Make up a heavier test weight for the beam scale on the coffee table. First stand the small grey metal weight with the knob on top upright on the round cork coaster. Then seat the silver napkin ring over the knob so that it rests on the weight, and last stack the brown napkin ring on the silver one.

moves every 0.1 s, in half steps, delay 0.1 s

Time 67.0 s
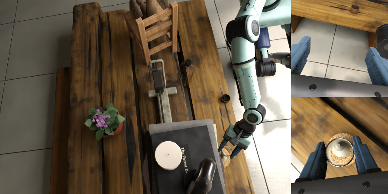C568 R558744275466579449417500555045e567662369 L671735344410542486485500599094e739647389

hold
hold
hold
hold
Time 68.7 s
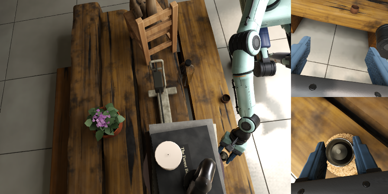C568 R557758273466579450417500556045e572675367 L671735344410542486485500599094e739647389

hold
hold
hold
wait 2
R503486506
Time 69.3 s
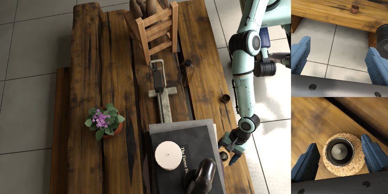C568 R557759273466579450417500556072e572675367 L671735344410542486485500599094e739647389

R506470510
R511452517
R514442521
R515444524
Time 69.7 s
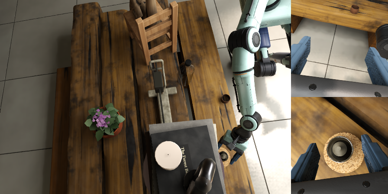C568 R558754274466579449417500556072e570671368 L671735344410542486485500599094e739647389

R515450528e474442516
R519456546500502500500e474432520
R524456569500504500500e470420527 Le500500500
R533462596e469410533
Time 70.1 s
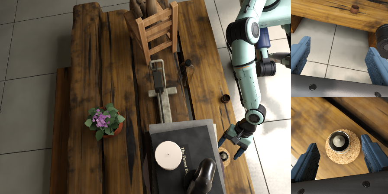C568 R561745281465579449417500556072e566657371 L671735344410542487485500599094e739647389

R532474619500506500503
R532494632500506500500
R531510638500506500500
R528526639499506502500
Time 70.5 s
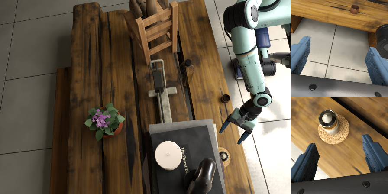C568 R566742297464579450419500559075e562647375 L671735344410542487485500599094e739647389

R525536640500506500500
R524542639
R525544637500504500500
R523546637
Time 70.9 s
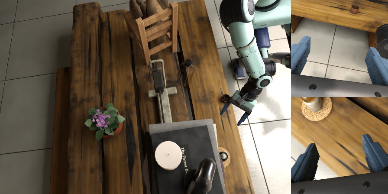C568 R570748321462578451421500561075e557643380 L671735344410542487485500599094e739647389

R525548633
R520548628500502500500
R522544618
R516538594
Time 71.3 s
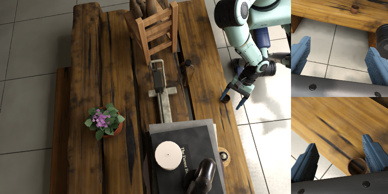C568 R573755341462578451421500562075e554648380 L671735344410542486485500599094e739647389

R512530567
R507520538
hold
R501504507
